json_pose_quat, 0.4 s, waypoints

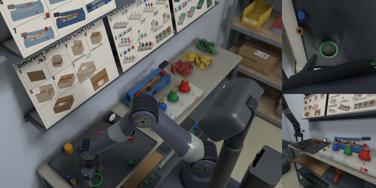R 438 285 887, 0 0 -100, 26 -97 0, 84. Base. Camera -157 665 2114, 45 -54 -71, -77 -64 0
{"arm": {"position": [0.438, 0.285, 0.887], "rotation": [0.000, -0.991, -0.131, 0.002], "gripper": 0.084}, "base": [0.000, 0.000, 0.000]}

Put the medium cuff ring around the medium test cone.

{"arm": {"position": [0.438, 0.286, 0.859]}}
